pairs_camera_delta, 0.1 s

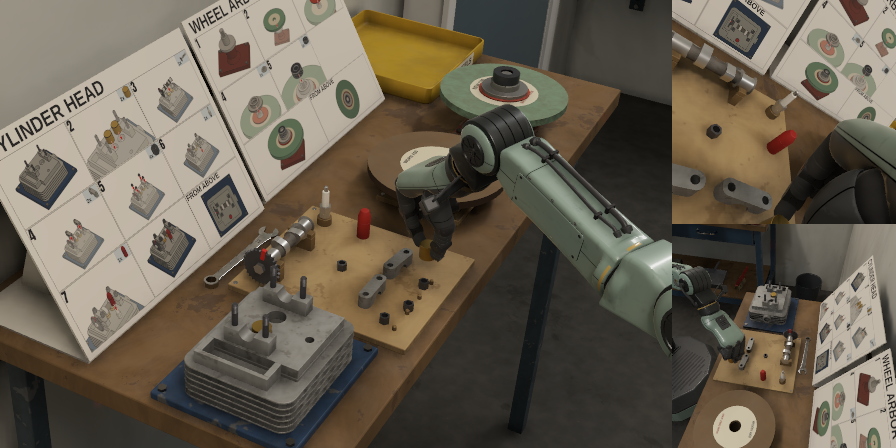R 129 26 1555, 9 78 62, -55 -48 68, 6, tips 20 39 148, 21 76 150, 8 52 78, -13 50 69. Camera 918, 5 -84 -55

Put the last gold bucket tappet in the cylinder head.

position x=-29 y=-4 z=-39 rotation rx=+0.2 ry=-2.9 rz=-1.9 grip=-6 thumb thumb_x=+1 thumb_y=+15 thumb_z=-4 index index_x=+3 index_y=-15 index_z=-5 middle middle_x=+0 middle_y=+0 middle_z=-1 ring ring_x=+0 ring_y=+1 ring_z=-1
